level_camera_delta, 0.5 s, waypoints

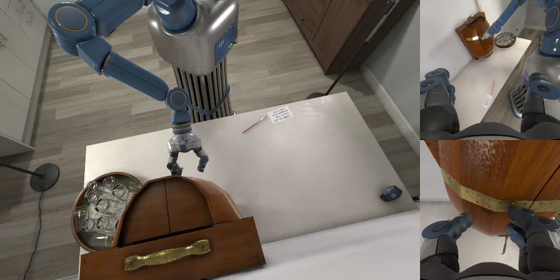R -106 622 186, 12 58 -81, -99 0 -14, 51, tips 0 -37 116, 15 36 117, -15 36 117. L 255 278 781, -50 50 -71, -75 16 64, 115, tips 0 72 116, 15 -71 117, -15 -71 117. Camera 994, -6 91 41, 100 6 0

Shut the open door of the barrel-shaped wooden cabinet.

R500503501500500500501t500500500i500500500m500500500 L500500500
